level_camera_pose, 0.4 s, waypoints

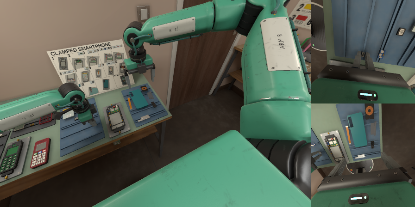R -70 355 455, 1 100 1, 90 -1 43, 110. L -325 522 328, 0 100 0, -49 0 87, 14. Base. Camera 552, 0 75 66, 100 0 0
R483589364501600501590499543110 L419631332500600500451500587014 B500500500

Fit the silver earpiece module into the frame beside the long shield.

L419631332500600500451500587006
